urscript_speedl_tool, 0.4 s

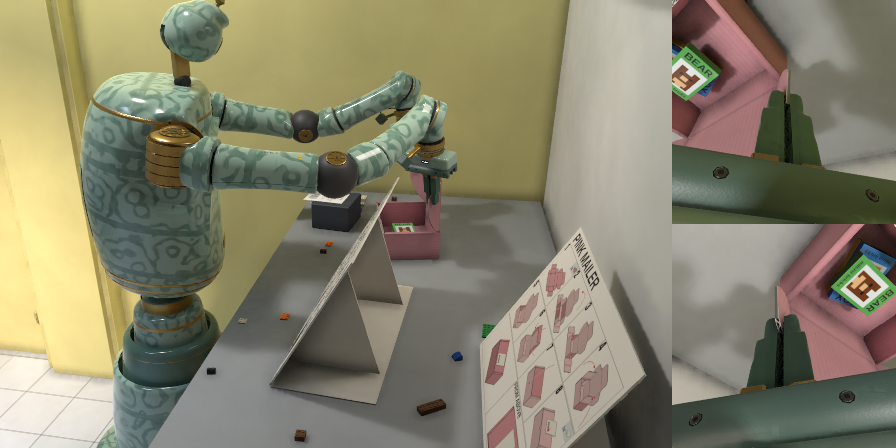R 223 521 1368, 12 98 14, -80 1 60, 3. L 210 522 1634, 15 98 -14, 74 -2 68, 3. Base. Camera 1495, 0 39 92, 100 1 0

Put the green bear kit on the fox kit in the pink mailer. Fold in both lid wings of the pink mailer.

speedl(in_tool([0.008, 0.006, -0.001, 0.02, 0.00, 0.08]), a=5) # right
rq_move(244) # right
speedl(in_tool([0.002, -0.015, 0.000, -0.02, 0.00, -0.08]), a=5) # left
rq_move(245) # left
set_base([0.000, 0.000, 0.000])
